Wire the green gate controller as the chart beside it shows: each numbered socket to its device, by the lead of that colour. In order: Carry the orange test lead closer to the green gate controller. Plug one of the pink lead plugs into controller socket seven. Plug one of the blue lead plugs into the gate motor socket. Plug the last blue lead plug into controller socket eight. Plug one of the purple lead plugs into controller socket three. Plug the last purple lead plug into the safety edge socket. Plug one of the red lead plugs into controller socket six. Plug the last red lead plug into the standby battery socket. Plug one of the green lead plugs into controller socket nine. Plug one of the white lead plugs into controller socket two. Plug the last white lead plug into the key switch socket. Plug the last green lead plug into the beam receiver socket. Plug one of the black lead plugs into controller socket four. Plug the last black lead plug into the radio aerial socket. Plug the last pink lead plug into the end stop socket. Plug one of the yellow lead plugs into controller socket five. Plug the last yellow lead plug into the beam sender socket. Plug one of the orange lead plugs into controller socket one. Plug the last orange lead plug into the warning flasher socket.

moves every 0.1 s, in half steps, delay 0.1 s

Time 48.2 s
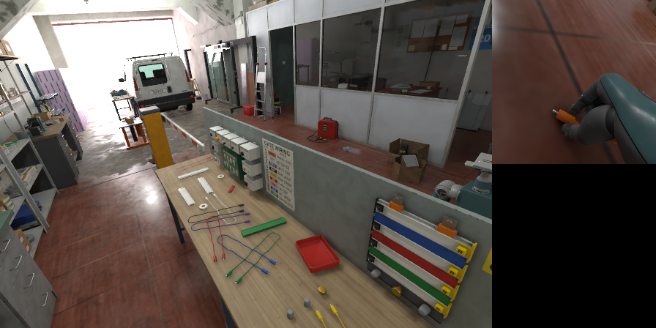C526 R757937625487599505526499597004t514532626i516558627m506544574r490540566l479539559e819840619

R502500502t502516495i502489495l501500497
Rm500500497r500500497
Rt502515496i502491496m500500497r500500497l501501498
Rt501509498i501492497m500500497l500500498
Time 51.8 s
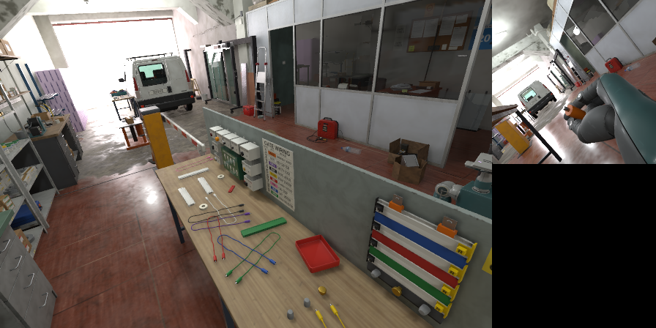C526 R738773595417501556553467578000t513545622i522548624m507545563r490543556l478542551e804839593

R482376526516510487500i499484492e383454493
R489374518515514491500t513516493i502487494e372438501
R498374511513516494500t514517493e380428489
R509374503510518498500i501486493e384414490
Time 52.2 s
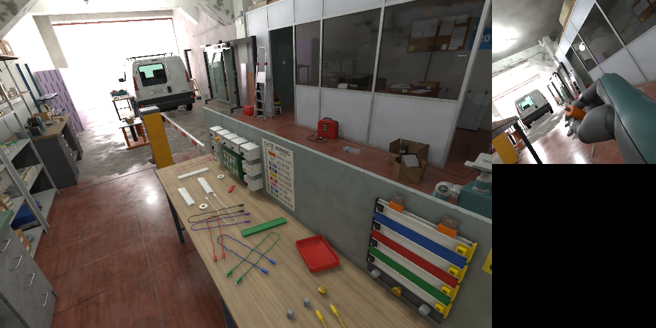C526 R734747601423503563555453570000t511544622i519548624m507545563r490543556l478542551e781829590

R517374495509522503500i500485493e399408480
R525376490505524507500e417404466
R531378480504524509500i502486493
R538380475502524514500i502485493e437396465
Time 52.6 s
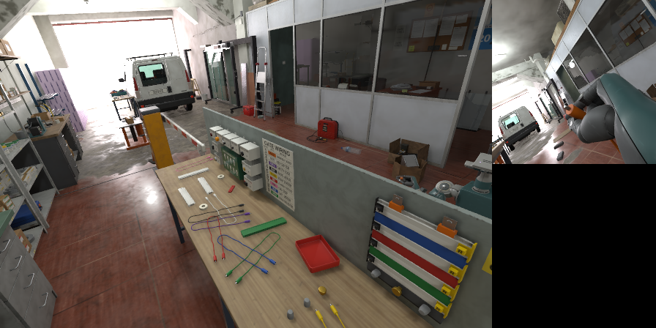C526 R737721601433500575565450558000t511544622i518549624m507545563r490543556l478542551e759810584

R541384470503526516500e436386485
R545386468500528520500t514518492i503486494e448382483
R549388465498526523500e464384470
R552390460496526525500e477382463
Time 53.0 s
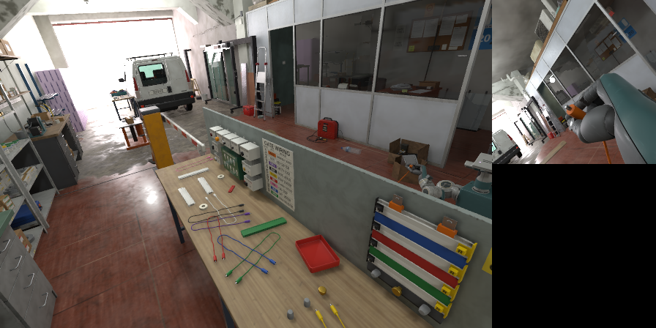C526 R745697596450493586580458543000t511544622i517550624m507545563r490543556l478542551e747787578

R553392458494526525500
R553398458492524526500
R550408461493522528500
R541424468494518523500
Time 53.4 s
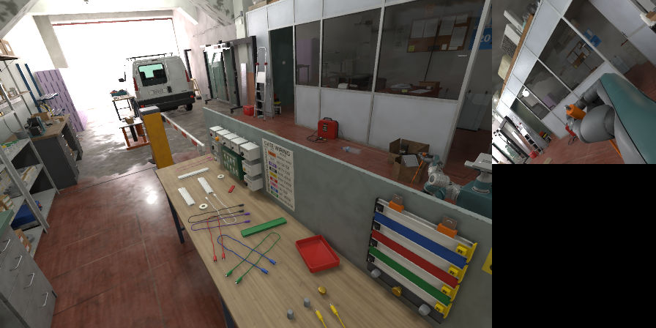C526 R757674588468490594593475529000t511544622i517550624m507545563r490543556l478542551e744761570

R531444478495514517500
R520466486498508511500
R509484494
R504496497500500500500
